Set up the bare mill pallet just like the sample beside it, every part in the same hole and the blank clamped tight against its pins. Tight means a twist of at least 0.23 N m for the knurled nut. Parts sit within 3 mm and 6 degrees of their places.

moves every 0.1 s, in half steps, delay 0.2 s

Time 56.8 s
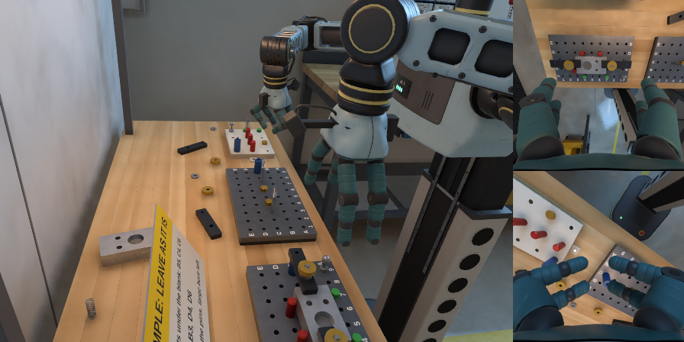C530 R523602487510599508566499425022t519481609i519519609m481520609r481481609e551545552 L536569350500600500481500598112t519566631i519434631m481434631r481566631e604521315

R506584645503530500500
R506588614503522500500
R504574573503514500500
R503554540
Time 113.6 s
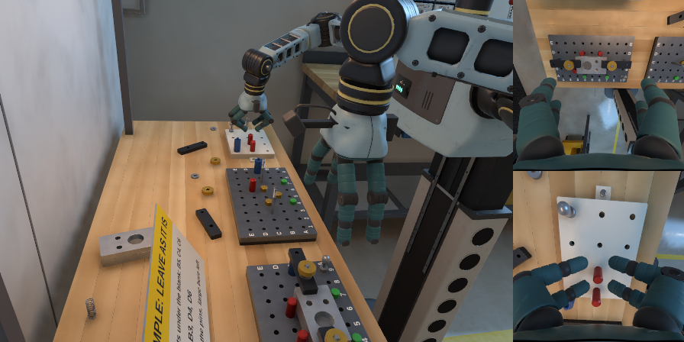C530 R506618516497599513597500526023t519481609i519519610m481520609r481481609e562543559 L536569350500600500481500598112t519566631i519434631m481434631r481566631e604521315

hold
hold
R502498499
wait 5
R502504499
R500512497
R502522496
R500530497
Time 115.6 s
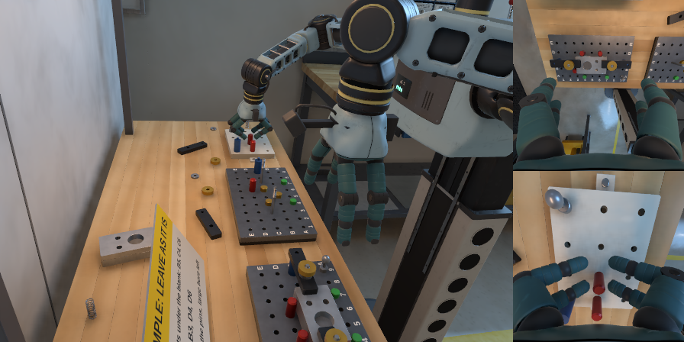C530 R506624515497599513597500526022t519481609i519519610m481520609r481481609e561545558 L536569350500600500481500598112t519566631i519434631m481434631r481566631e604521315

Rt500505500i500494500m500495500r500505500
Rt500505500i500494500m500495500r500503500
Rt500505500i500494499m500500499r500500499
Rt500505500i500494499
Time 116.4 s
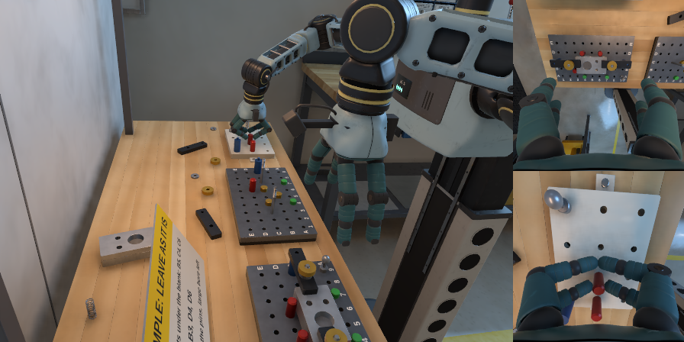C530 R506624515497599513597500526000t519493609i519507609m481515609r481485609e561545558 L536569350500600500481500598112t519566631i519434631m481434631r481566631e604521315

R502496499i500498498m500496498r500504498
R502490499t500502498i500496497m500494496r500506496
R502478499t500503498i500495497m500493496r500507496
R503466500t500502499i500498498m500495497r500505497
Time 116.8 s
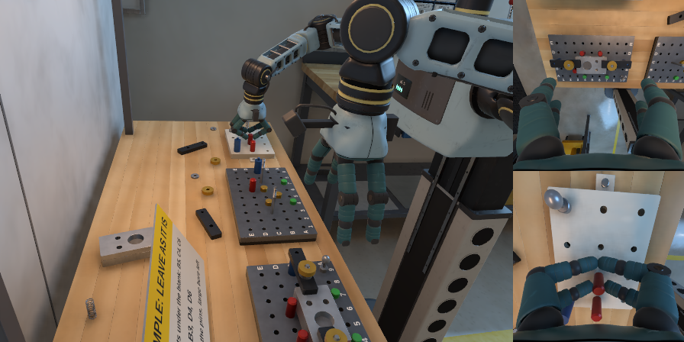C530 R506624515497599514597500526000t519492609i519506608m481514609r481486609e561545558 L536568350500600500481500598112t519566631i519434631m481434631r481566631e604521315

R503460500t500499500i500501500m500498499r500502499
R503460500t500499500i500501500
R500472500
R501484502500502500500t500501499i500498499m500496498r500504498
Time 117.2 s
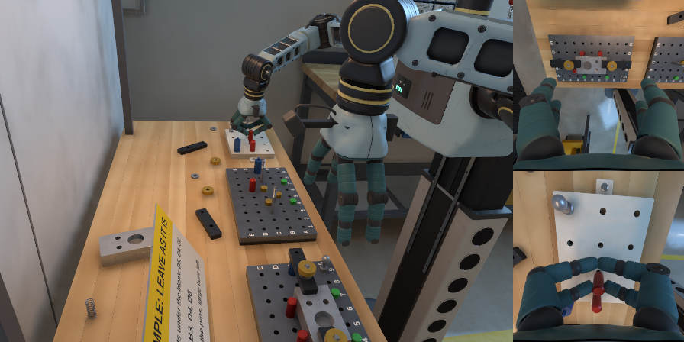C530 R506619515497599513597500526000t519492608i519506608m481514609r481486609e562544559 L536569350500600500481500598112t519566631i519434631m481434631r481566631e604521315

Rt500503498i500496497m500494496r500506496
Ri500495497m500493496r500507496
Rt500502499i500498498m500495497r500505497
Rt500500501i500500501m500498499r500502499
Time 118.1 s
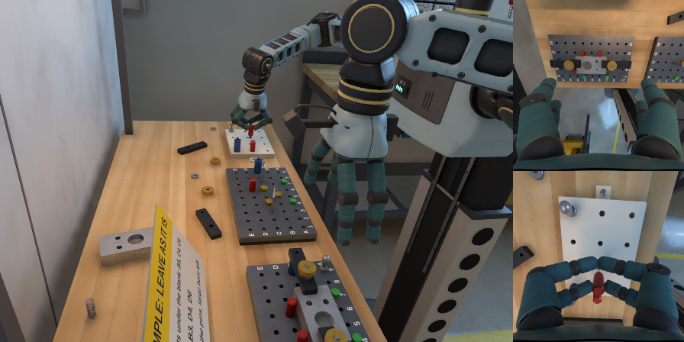C530 R506616515497599513597500525000t519492609i519506609m481514609r481486609e562543559 L536569350500600500481500598112t519566631i519434631m481434631r481566631e604521315

R509410397t500502498i500497498m500495497r500505497e440488467
R510408365t500503497i500495496m500493495r500507495
R512428342t500502498i500497498m500495497r500505497
R513450331t500499500i500500499m500498499r500502499
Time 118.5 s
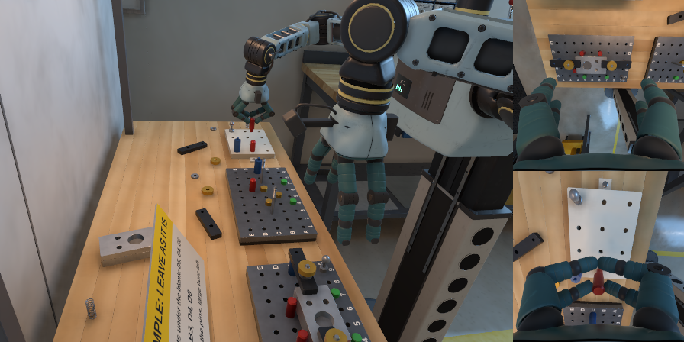C530 R507604505496599513597500525000t519493608i519506608m481514609r481486609e555542555 L536568350500600500481500598112t519566631i519434631m481434631r481566631e604521315

R515472327t500500501i500501500
R516488325
R517496327i500499500
R517502327t500502498i500497498m500495497r500505497
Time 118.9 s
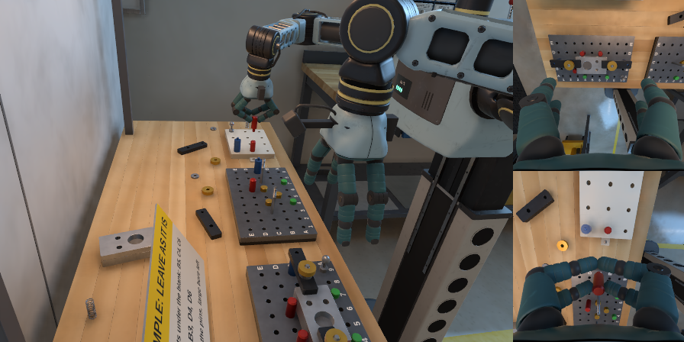C530 R508597479497599514597500525000t519492608i519506608m481514609r481486609e538543539 L536569350500600500481500598112t519566631i519434631m481434631r481566631e604521315

R516516328t500503498i500495497m500493496r500507496
R517536333t500501499i500497498m500495497r500505497
R514562354t500499500i500499500m500498498r500502498
R513582380i500500501
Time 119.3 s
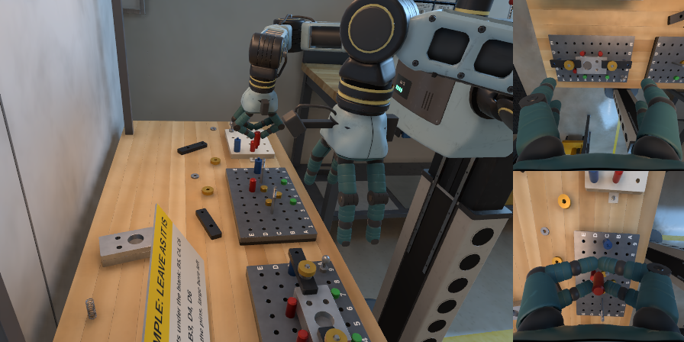C530 R510597455497599514597499525000t519493608i519506607m481513609r481486609e528545522 L536569350500600500481500598112t519566631i519434631m481434631r481566631e604521315

R508592420i500500501m500498499
R506592455t500501500i500500499
R503576482t500502499i500497498m500495498r500505498
R502556496t500504498i500496496m500493496r500507496
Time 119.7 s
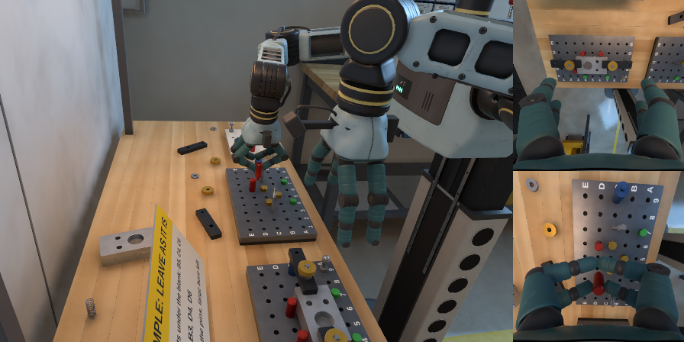C530 R511609433497599515597499525000t519492608i519506608m481514609r481486609e525552500 L536569350500600500481500598112t519566631i519434631m481434631r481566631e604521315

R501532502t500502498i500498498m500495497r500505497
Rt500500501i500501500m500498499r500502499
Rt500499500i500500501
hold
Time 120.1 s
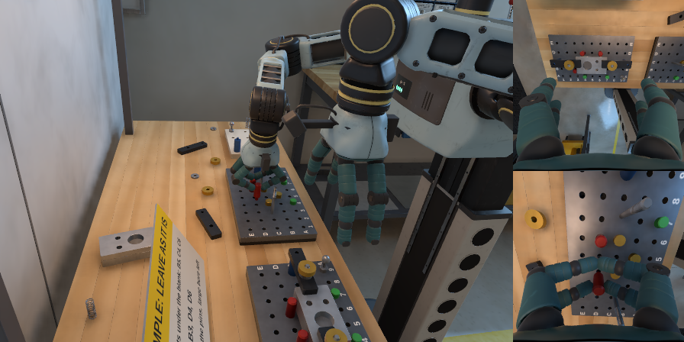C530 R512618432497599514597499525000t519493608i519506607m481513609r481486609e526555499 L536569350500600500481500598112t519566631i519434631m481434631r481566631e604521315

Ri500499500
Rt500502499i500497498m500495497r500505497
Rt500504498i500495497m500493496r500507496
Ri500496497
R501500504t500500501i500501500m500498499r500502499
Rt500500501
hold
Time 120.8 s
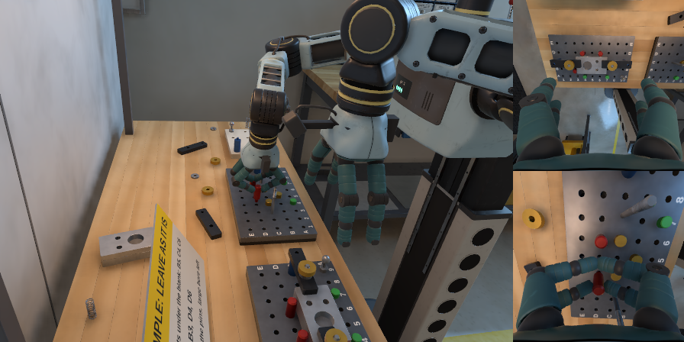C530 R512619432497599514597500525000t519493608i519505608m481513609r481486609e526555499 L536569350500600500481500598112t519566631i519434631m481434631r481566631e604521315

Rt500500499i500499499
Rt500502498i500497498m500495497r500505497
Rt500503497i500495496m500493495r500507495
Rt500501499i500497498m500495497r500505497
Rt500499500i500499500m500498498r500502498
Ri500500501m500498499r500502499
hold
Rt500501500
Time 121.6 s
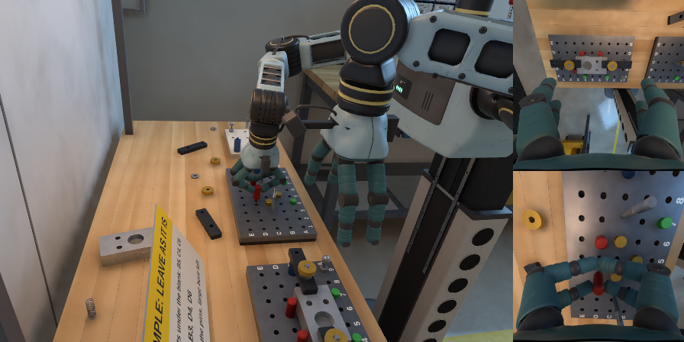C530 R512619432497599514597500525000t519492608i519506608m481514609r481486609e526555500 L536569350500600500481500598112t519566631i519434631m481434631r481566631e604521315

Rt500502499i500497498m500495497r500505497
Rt500503498i500495497m500493496r500507496
Rt500502499i500497498m500495497r500505497
Rt500500501i500500499m500498499r500502499
Rt500500501i500501500
hold
R501500502t500501499
R503502500t500502498i500497498m500495497r500505497
R502504499t500503497i500495496m500493495r500507495
R503506497t500501499i500497498m500495497r500505497
R503506497t500500501i500499500m500498499r500502499
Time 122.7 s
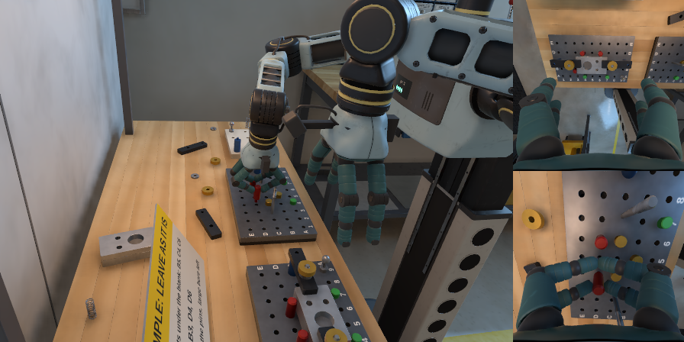C530 R512619432497599514597500525000t519493608i519506608m481513609r481486609e526555499 L536569350500600500481500598112t519566631i519434631m481434631r481566631e604521315

R503506497t500500501i500500501m500498499
R503506500i500500499
R503506503i500500499
hold
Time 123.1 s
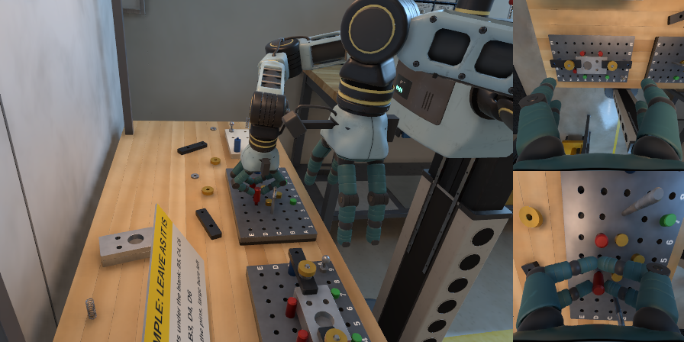C530 R512620431497599514597500525000t519492609i519506608m481514609r481486609e526556499 L536569350500600500481500598112t519566631i519434631m481434631r481566631e604521315

Rt500500499
Rt500502498i500497498m500495497r500505497
R501500502t500503498i500495497m500493496r500507496
hold
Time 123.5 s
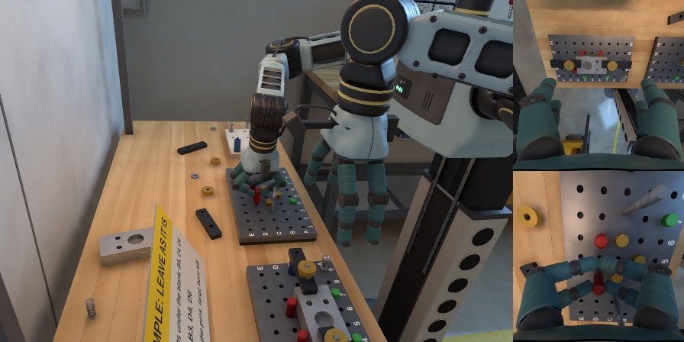C530 R512621431497599514597500525000t519493608i519506608m481514609r481486609e526556499 L536569350500600500481500598112t519566631i519434631m481434631r481566631e604521315

Rt500499500i500499500m500498498r500502498
Rt500499500i500500501
R503502503i500501500
R503504503i500500499
R503508503t500501499i500499498m500497498r500504498
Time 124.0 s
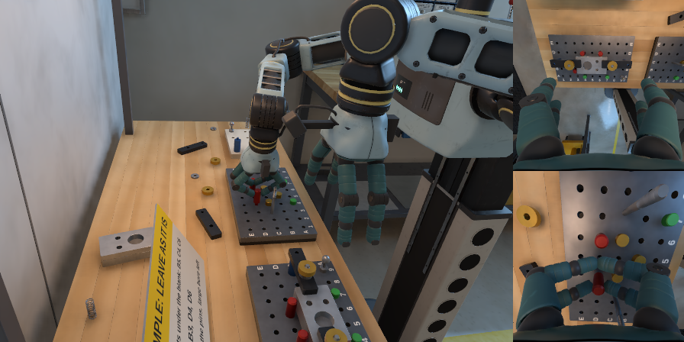C530 R512621431497599514597500525000t519492608i519506608m481514609r481486609e526556499 L536569350500600500481500598112t519566631i519434631m481434631r481566631e604521315

R501508502t500503498i500496497m500494496r500506496
R501508502t500502499i500498498m500495497r500505497
Rt500496501i500504501m500499499r500501499
R500504503t500491501i500511501m500503500r500497500
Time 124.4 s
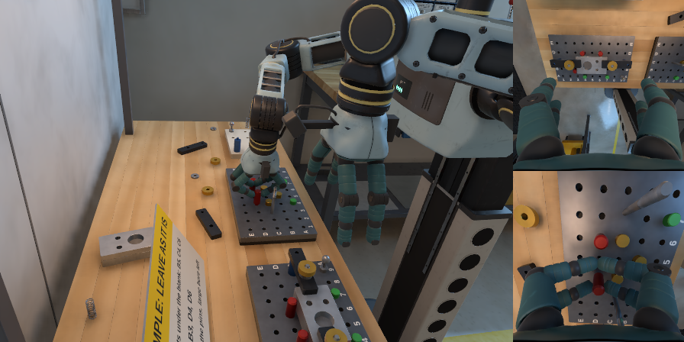C530 R512622431497599514597500525000t519493607i519506607m481514608r481486608e526557498 L536569350500600500481500598112t519566631i519434631m481434631r481566631e604521315

Rt500489502i500512502m500505501r500496501
Rt500492501m500505501r500496501
Rm500503500
Rt500499500
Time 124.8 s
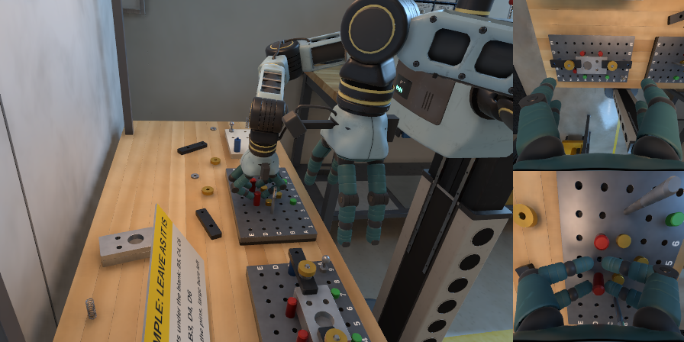C530 R512623431497599514597500525015t519484609i519515609m481517609r481483609e526557498 L536569350500600500481500598112t519566631i519434631m481434631r481566631e604521315

hold
hold
R503488503
R503472503
R503446516500504500500e493470516
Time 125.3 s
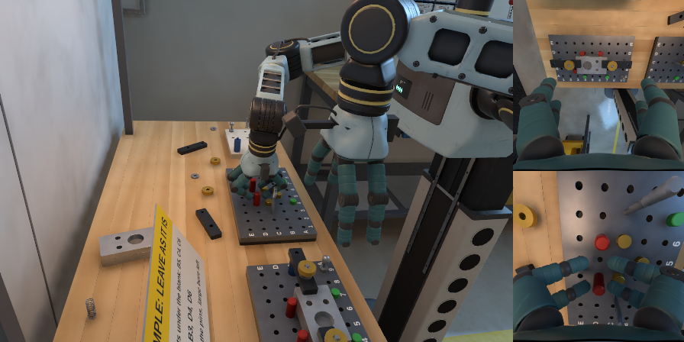C530 R512623431497599514597500525021t519481609i519518609m481519609r481481609e526557499 L536569350500600500481500598112t519566631i519434631m481434631r481566631e604521315

R502424533500510500500t500499500i500502500m500501500r500499500
R502410567500522500500
R501408602500534500500i500501500
R501424636500546500500
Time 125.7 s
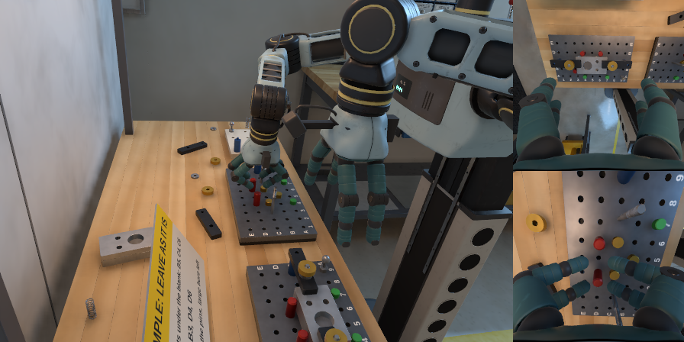C530 R512613435497599513598500521022t519481609i519519609m481519609r481481609e525552503 L536569350500600500481500598112t519566631i519434631m481434631r481566631e604521315

R502448659502554499500
R504470671500558497500
R505488675503560497500
R504498676502562499500
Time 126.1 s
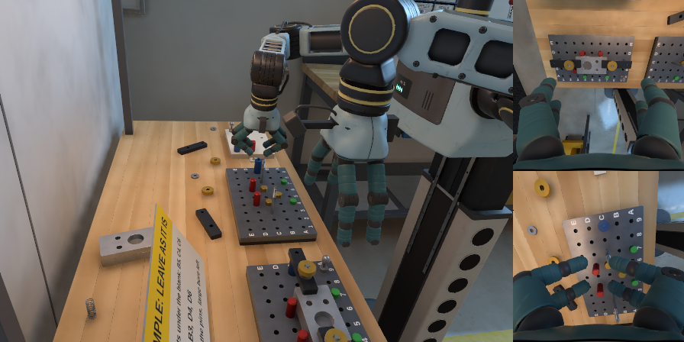C530 R512604453499599513600501499023t519480609i519520609m481520609r481480610e528548518 L536569350500600500481500598112t519566631i519434631m481434631r481566631e604521315

R504506676503562497500
R505524672502560499500
R505542662502556499500
R505562635502546499500
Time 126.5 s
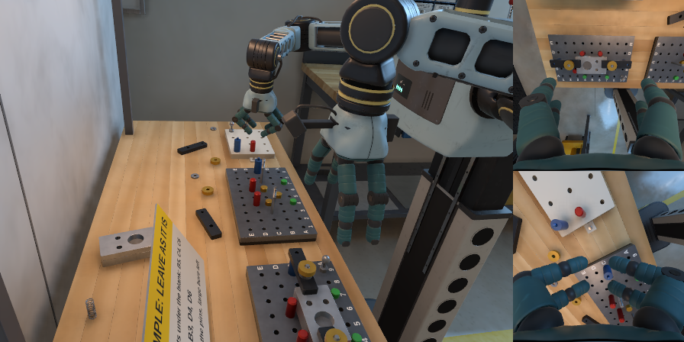C530 R512604483505599512593500463023t519480609i519520609m481520609r481480610e544546545 L536569350500600500481500598112t519566631i519434631m481434631r481566631e604521315

R503572605502536499500
R504564566502522499500
R502550536
R503530516
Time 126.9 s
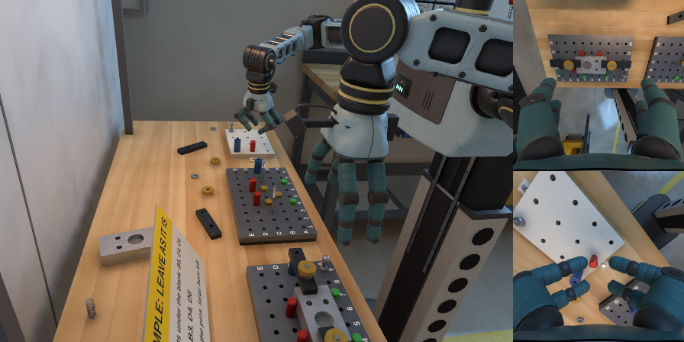C530 R512613501508599511584499445023t519480609i519520609m481520609r481480610e554545554 L536568350500600500481500598112t519566631i519434631m481434631r481566631e604521315

R502514506501502502500
hold
hold
hold
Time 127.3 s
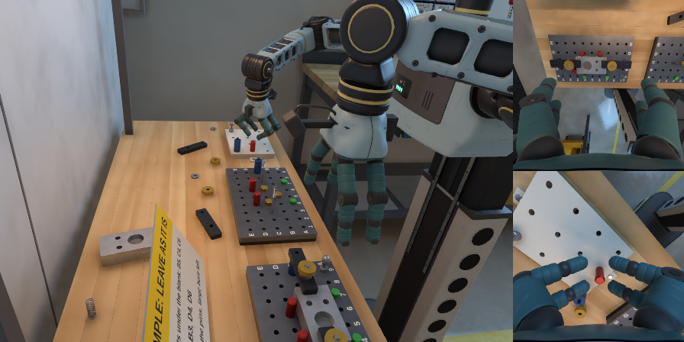C530 R513618504508599511582500442023t519480609i519520609m481520609r481480610e556546555 L536569350500600500481500598112t519566631i519434631m481434631r481566631e604521315

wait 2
R502498499
R503498497
hold
R502500499
hold
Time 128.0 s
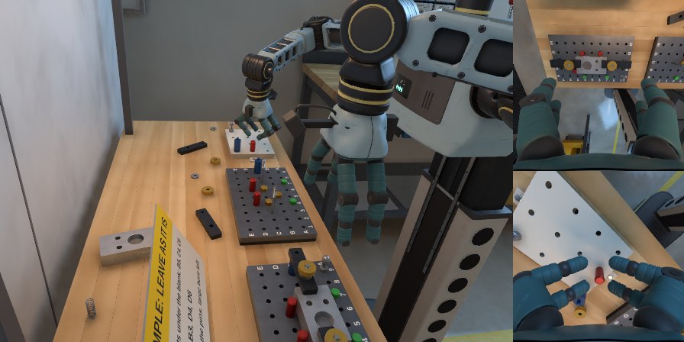C530 R513618503508599511582500442023t519480609i519520609m481520609r481480610e556546555 L536569350500600500481500598112t519566631i519434631m481434631r481566631e604521315

hold
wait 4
R502504499
R503510497
R503522497
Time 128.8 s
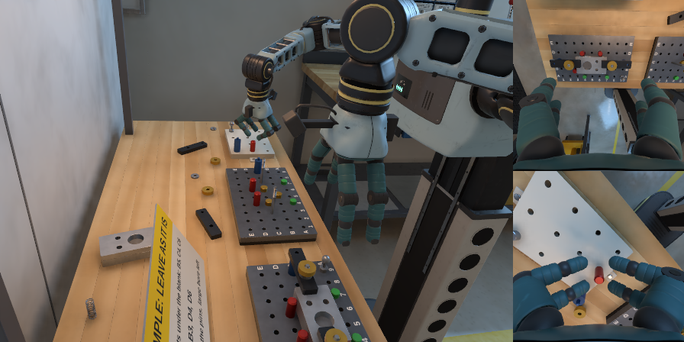C530 R512618503508599511582500442023t519480609i519520609m481520609r481480610e556546555 L536569350500600500481500598112t519566631i519434631m481434631r481566631e604521315

R502530499
R500530500
R502524499
R503514500
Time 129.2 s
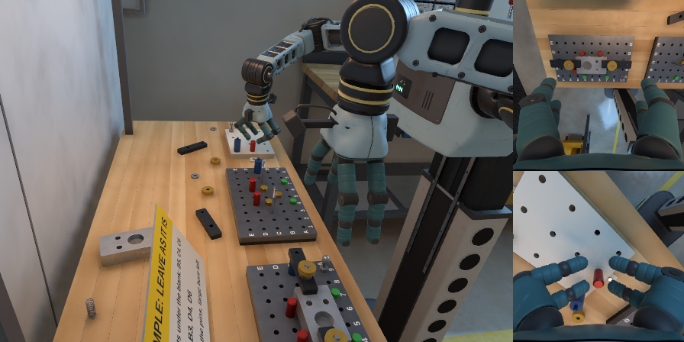C530 R512622503508599511582500442023t519480609i519520609m481520609r481480610e555548554 L536569350500600500481500598112t519566631i519434631m481434631r481566631e604521315

hold
hold
Rt500505500i500495500m500495500r500505500
hold
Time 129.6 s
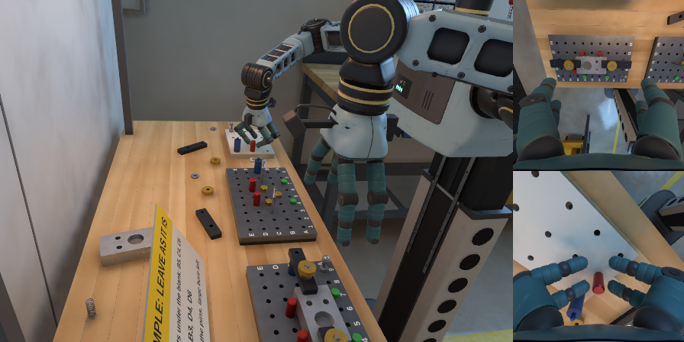C530 R513624503508599511582500442023t519480609i519520609m481520609r481480610e555548554 L536569350500600500481500598112t519566631i519434631m481434631r481566631e604521315

Rt500505500i500495500m500495500r500505500
Rt500505500i500495500m500495500r500505500
Rt500505500i500495500m500495500r500505500
Rt500505500i500495500m500501500r500500499
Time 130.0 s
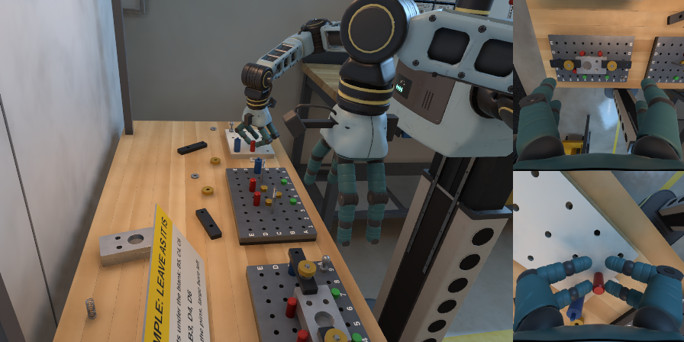C530 R513624503508599511582500442012t519486609i519514609m481515609r481485610e555548554 L536569350500600500481500598112t519566631i519434631m481434631r481566631e604521315

Rt500505500i500495500
Rt500505500i500495500m500501499
Rt500505500i500495500
Rt500500499i500499499m500498499r500502499
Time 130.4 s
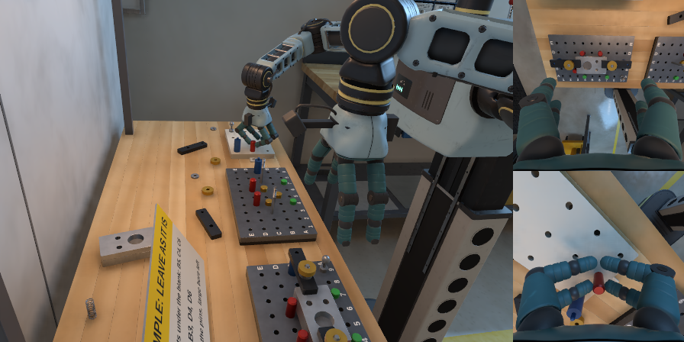C530 R513624503508599511582500442000t519493609i519508609m481516609r481485609e555548554 L536569350500600500481500598112t519566631i519434631m481434631r481566631e604521315

Rt500501497i500498497m500495497r500505497
R502496499t500500498i500499498m500497498r500503498
R502492499t500501499i500498498m500496498r500504498
R500480500i500500499m500498499r500502499
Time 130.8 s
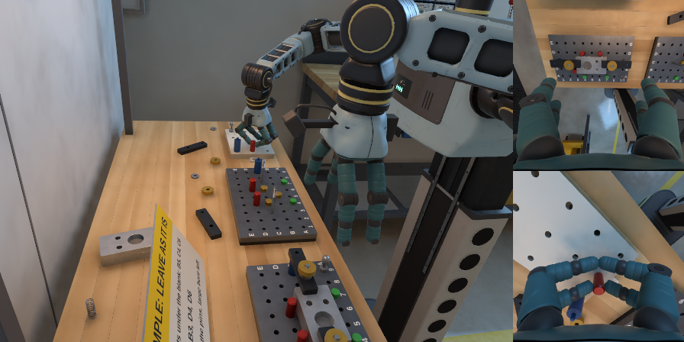C530 R513624503508599511582500442000t519494608i519507608m481515609r481486609e555548554 L536569350500600500481500598112t519566631i519434631m481434631r481566631e604521315

R501468502
R501460502
R503460500
R503472500i500499500
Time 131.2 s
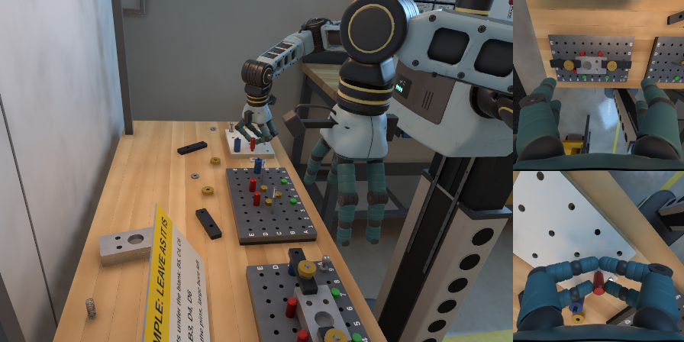C530 R512620503508599511582500442000t519494608i519508608m481515609r481486609e555547554 L536569350500600500481500598112t519566631i519434631m481434631r481566631e604521315

Rt500501499i500497498m500495497r500505497
Rt500503498i500495497m500493496r500507496
Rt500501499i500497498m500496497r500505497
Rt500499500i500499500m500498499r500502499
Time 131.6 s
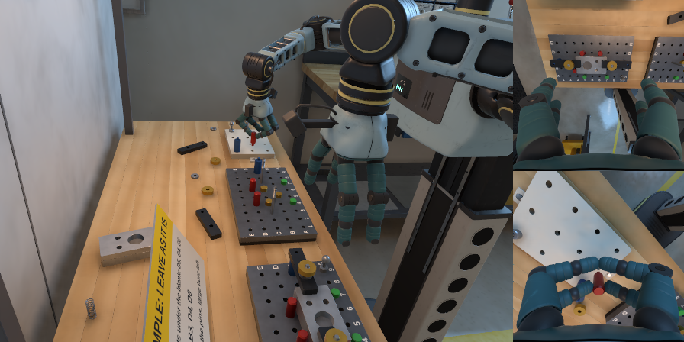C530 R513616503508599511582500442000t519494608i519507607m481514608r481487609e556546555 L536569350500600500481500598112t519566631i519434631m481434631r481566631e604521315

Ri500500501
R503496497i500500501
R505486485t500501500i500500499
R511472467t500502499i500497498m500496498r500504498
R519446433t500504498i500495496m500493496r500506496e465492477
R529426399t500503498
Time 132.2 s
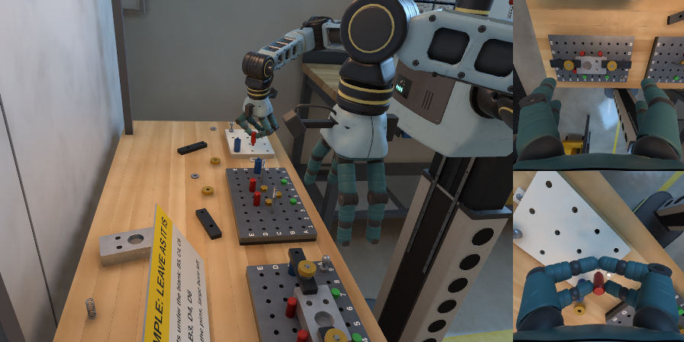C530 R513616502508599511582500442000t519493608i519507608m481515609r481486609e555546554 L536568350500600500481500598112t519566631i519434631m481434631r481566631e604521315

R537422365t500500501i500501500m500498499r500502499
R543434344t500499500i500501500
R547456333
R548476329i500499500
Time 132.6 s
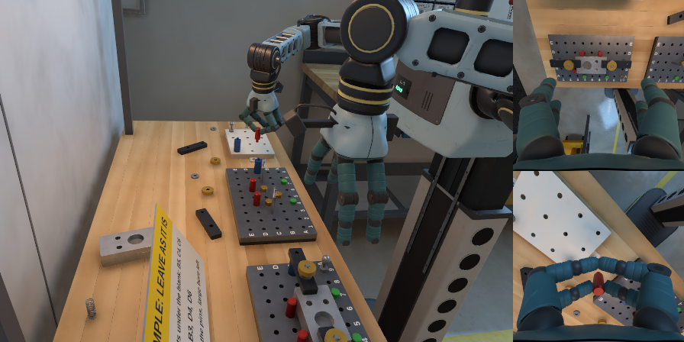C530 R516607489508599511582500442000t519494608i519506607m481514609r481486609e548545550 L536568350500600500481500598112t519566631i519434631m481434631r481566631e604521315

R548490329t500502499i500497498m500496497r500505497
R551496329t500503498i500495497m500494496r500507496
R551504329t500503498
R550512334t500500501i500500501m500498499r500502499e458514341
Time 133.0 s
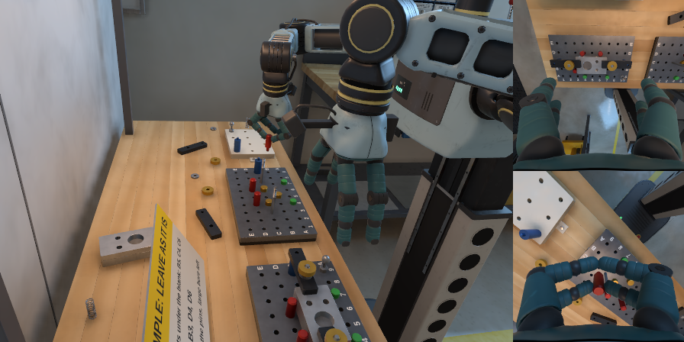C530 R522601463508599512582501442000t519493608i519507608m481514609r481486609e533548532 L536569350500600500481500598112t519566631i519434631m481434631r481566631e604521315

R542532353i500501500
R536552379
R527572418t500501499
R516582452i500498499m500497498r500503498
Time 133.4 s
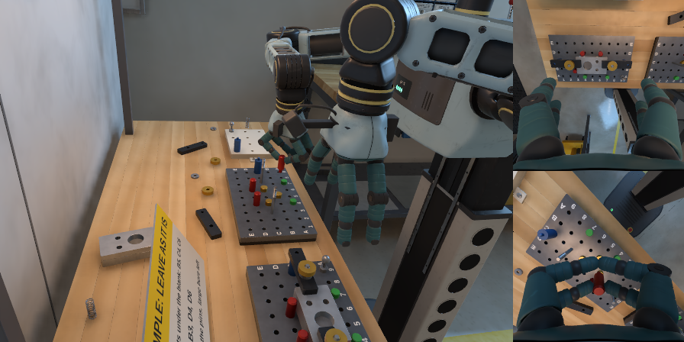C530 R530604435508599513582500442000t519493609i519507608m481514609r481486609e525552502 L536569350500600500481500598112t519566631i519434631m481434631r481566631e604521315

R509572479t500502497i500496497m500494496r500506496
R503556495t500503498i500495497
R503534500t500500501i500499500m500498499r500502499
Rt500500501
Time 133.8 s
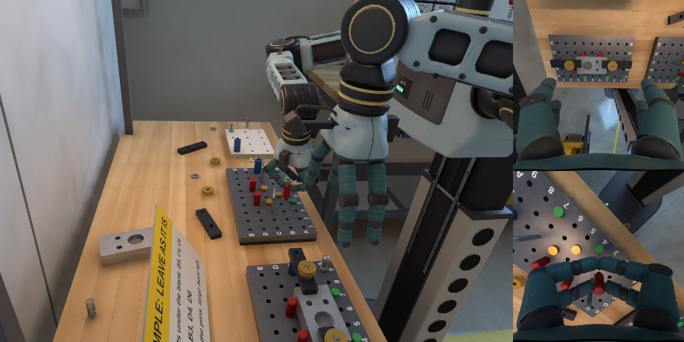C530 R533615426508599512582500442000t519494607i519507607m481514608r481487609e526557496 L536569350500600500481500598112t519566631i519434631m481434631r481566631e604520315

R501506502r500502499
hold
Ri500500499
hold
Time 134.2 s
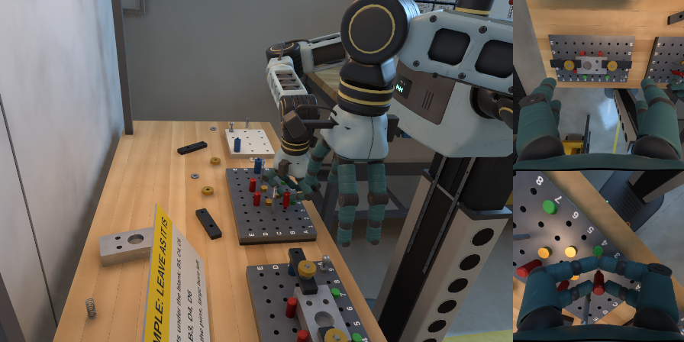C530 R533618426508599511582500442000t519493609i519507608m481514609r481486609e526558496 L536569350500600500481500598112t519566631i519434631m481434631r481566631e604521315

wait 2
Rt500502498i500497498m500496497r500504497
R501498504t500503498i500495497m500493496r500506496
Rt500503498
Rt500499500i500499500m500498499r500502499
R503500503t500499500i500500501
hold
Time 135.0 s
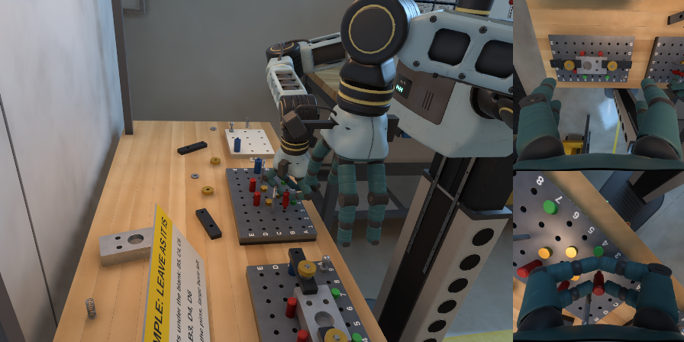C530 R532618426508599511582500442000t519493608i519507608m481514609r481486609e526558497 L536569350500600500481500598112t519566631i519434631m481434631r481566631e604521315

hold
Rt500501499i500499499m500497498r500503498
Rt500503498i500496497m500494497r500506496
Ri500496496m500494496
Rt500501500i500500499m500498499r500502499
hold
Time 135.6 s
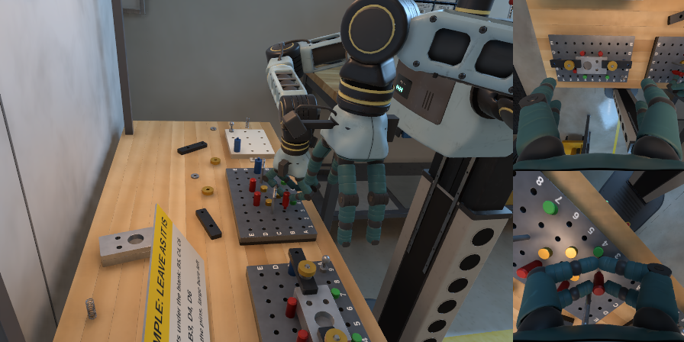C530 R533619426508599511582500442000t519494608i519506607m481514609r481486609e527558497 L536569350500600500481500598112t519566631i519434631m481434631r481566631e604521315

hold
R501500502i500499500
R500502500i500499500
R499504498
R499506498
R499508498
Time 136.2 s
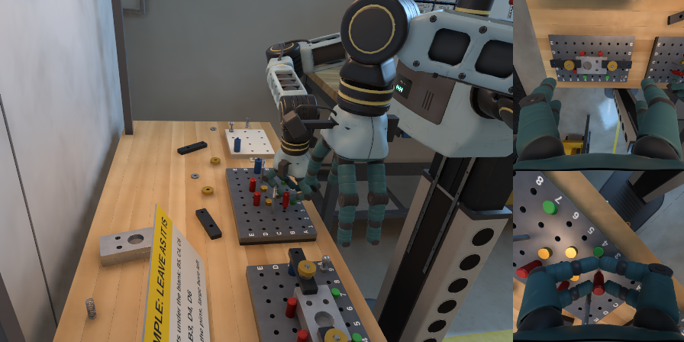C530 R533619426508599511582500442000t519494608i519507608m481514609r481486609e527558496 L536569350500600500481500598112t519566631i519434631m481434631r481566631e604521315

R499508498
R500506500
R501506502
hold
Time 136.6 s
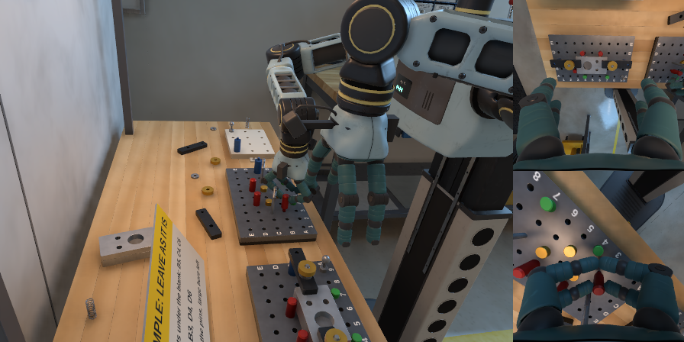C530 R532620426508599511582500442000t519494608i519507608m481514609r481486609e527558496 L536569350500600500481500598112t519566631i519434631m481434631r481566631e604521315

R503502503
hold
hold
hold
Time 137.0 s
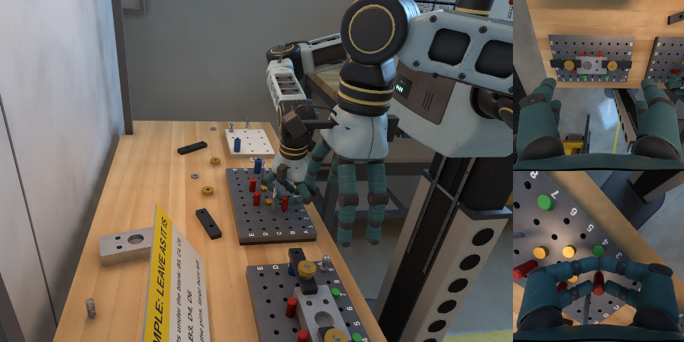C530 R532621426508599511582500442000t519494608i519507608m481514609r481486609e527559496 L536569350500600500481500598112t519566631i519434631m481434631r481566631e604521315

hold
R501502502
R501506502
R501508502
R503508503
R503506503t500497500i500502500m500499499r500501499
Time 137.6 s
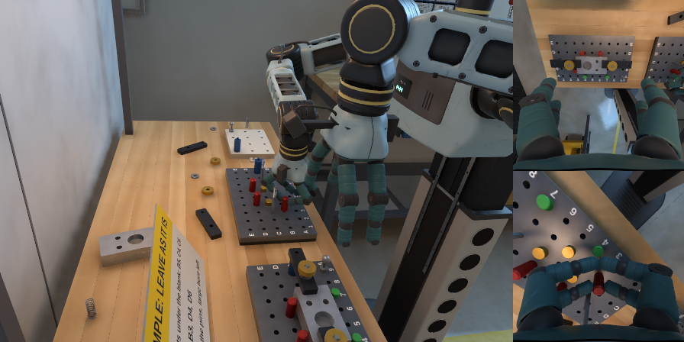C530 R532622426508599511582500442000t519494608i519507608m481514609r481486609e527559496 L536569350500600500481500598112t519566631i519434631m481434631r481566631e604521315

R503504503t500492501i500507501m500502500r500498500
Rt500489501i500510501m500504500r500496500
R500502503i500509501m500504500r500496500
Rt500495500
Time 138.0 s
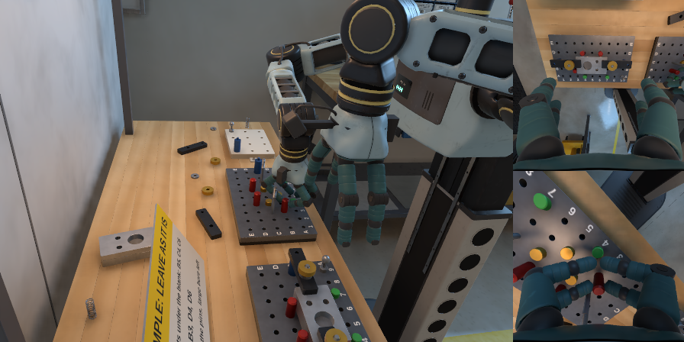C530 R532622426508599511582500442010t519487609i519513609m481516609r481484609e527559496 L536569350500600500481500598112t519566631i519434631m481434631r481566631e604521315

hold
hold
hold
R503486503
R501472504
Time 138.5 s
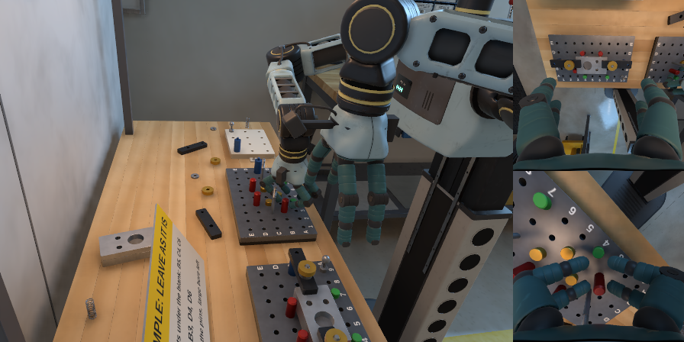C530 R532623426508599511582500442020t519482609i519518609m481519609r481481609e527559496 L536569350500600500481500598112t519566631i519434631m481434631r481566631e604521315

R497442515
R490420535t500499500i500501500m500501500r500499500
R478406569
R466406605
